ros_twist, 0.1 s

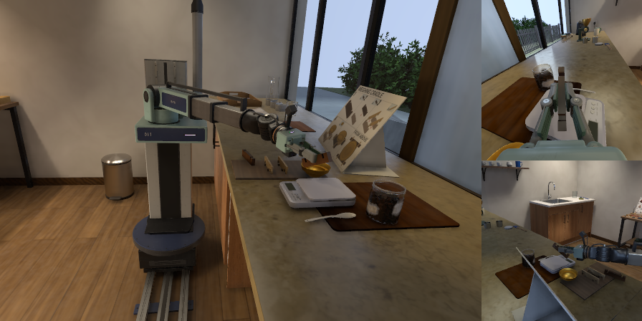R 861 486 116, 93 34 -12, 33 -94 -8, 11. Base. Camera 1541 178 352, -93 15 -34, 14 99 5

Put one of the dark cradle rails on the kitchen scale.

twist: {linear: {x: 0.034, y: 0.082, z: -0.022}, angular: {x: -0.08, y: 0.54, z: -0.45}}
gripper: {position: 0.000}
cmd_vel: {linear: {x: 0.000, y: 0.000}, angular: {z: 0.00}}
